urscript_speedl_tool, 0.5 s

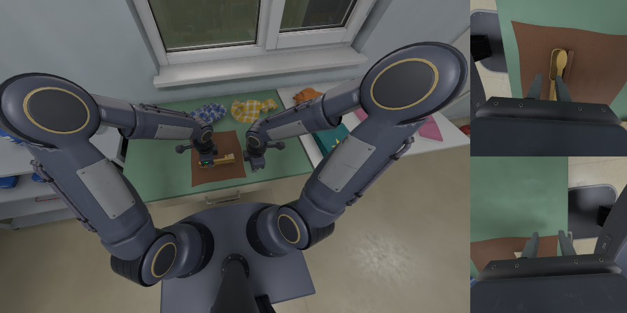R 77 606 301, 1 100 0, 17 -1 -98, 38. L -113 613 320, 0 100 0, -17 0 98, 26. Base. Head -10 60. Camera 1432, 0 87 49, 100 0 0

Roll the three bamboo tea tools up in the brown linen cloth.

speedl(in_tool([-0.107, 0.010, 0.042, 0.00, 0.00, 0.00]), a=5) # right
rq_move(166) # right
speedl(in_tool([0.094, -0.096, 0.029, 0.00, 0.00, 0.00]), a=5) # left
rq_move(172) # left
set_base([0.000, 0.000, 0.000])
set_head([0.00, 0.00])
